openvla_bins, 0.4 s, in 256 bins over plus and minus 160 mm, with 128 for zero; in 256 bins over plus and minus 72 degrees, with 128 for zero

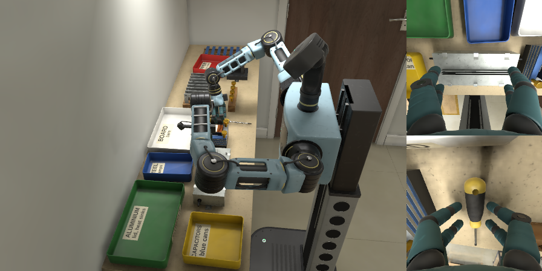R 84 -85 1731, 20 85 49, 15 -52 84, 41, tips 19 -29 131, 19 29 131, -19 29 131, -19 -29 131. L 1 56 1353, 5 77 63, 15 -63 76, 112, tips 19 66 131, 19 -66 131, -19 -66 131, -19 66 131. Base. Camera 1069, -5 -77 -64

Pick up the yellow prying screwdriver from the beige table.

128 129 129 128 128 128 90 128 130 128 128 126 128 128 126 128 128 130 128 128 128 128 128 128 128 255 128 128 128 128 128 128 128 128 128 128 128 128 128 128 128
